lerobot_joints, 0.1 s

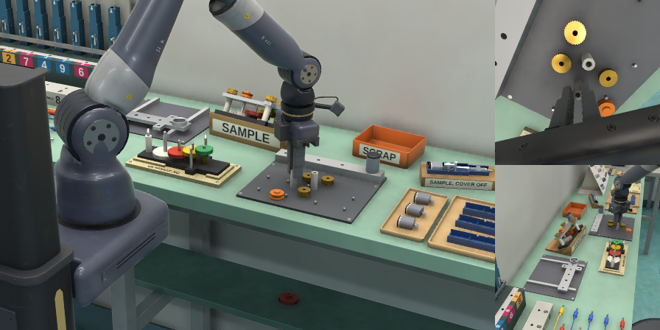R joints 37 39 94 0 46 3, 405 -259 39, 0 0 -100, -64 -77 0, 13. Torso joints 561. Base. Camera -1055 -851 782, 82 39 -42, 44 -90 1
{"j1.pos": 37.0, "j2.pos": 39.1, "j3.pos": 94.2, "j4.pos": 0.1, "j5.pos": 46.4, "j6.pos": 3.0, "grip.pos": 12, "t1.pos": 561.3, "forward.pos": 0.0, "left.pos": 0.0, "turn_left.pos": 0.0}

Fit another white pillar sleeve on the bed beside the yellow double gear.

{"j1.pos": 36.2, "j2.pos": 37.7, "j3.pos": 94.8, "j4.pos": 0.0, "j5.pos": 47.3, "j6.pos": 1.7, "grip.pos": 0, "t1.pos": 561.4, "forward.pos": 0.1, "left.pos": 0.0, "turn_left.pos": 0.0}
